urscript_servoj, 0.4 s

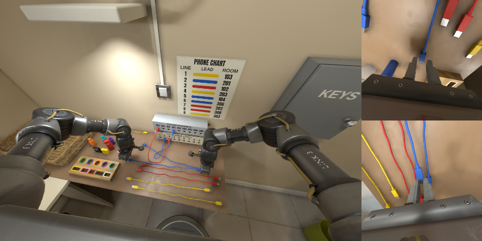R joints 77 8 -121 92 -58 -14 87, 439 -86 847, 0 0 -100, 100 -5 0, 10. L joints 74 41 -116 90 -63 -21 49, 463 395 840, 1 23 -97, -100 4 0, 24. Torso joints 873. Base. Camera 130 10 1571, 69 9 -72, 12 -99 0
servoj([1.3450, 0.1312, -2.1109, 1.6017, -1.0073, -0.2411, 1.5122]) # right
rq_move(231) # right
servoj([1.2844, 0.7151, -2.0220, 1.5759, -1.1045, -0.3728, 0.8524]) # left
rq_move(200) # left
set_torso([0.873])
set_base([0.000, 0.000, 0.0000])

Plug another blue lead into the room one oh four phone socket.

servoj([1.3448, 0.1316, -2.1110, 1.6008, -1.0065, -0.2405, 1.5108]) # right
rq_move(254) # right
servoj([1.2315, 0.6869, -2.0250, 1.5055, -1.0522, -0.3809, 0.8141]) # left
set_base([0.000, 0.000, -0.0001])
